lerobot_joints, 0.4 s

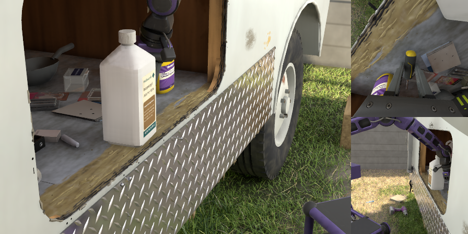R joints -31 64 18 64 -35 37 64, 582 445 37, 31 14 -94, 2 99 15, 29. Torso joints 57. Camera -585 794 461, 87 -32 -37, -35 -94 0
{"j1.pos": -30.7, "j2.pos": 64.2, "j3.pos": 18.3, "j4.pos": 64.4, "j5.pos": -35.1, "j6.pos": 37.4, "j7.pos": 64.0, "grip.pos": 36, "t1.pos": 56.6}

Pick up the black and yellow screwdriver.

{"j1.pos": -27.8, "j2.pos": 61.9, "j3.pos": 20.6, "j4.pos": 70.3, "j5.pos": -36.3, "j6.pos": 34.0, "j7.pos": 58.0, "grip.pos": 1, "t1.pos": 56.7}
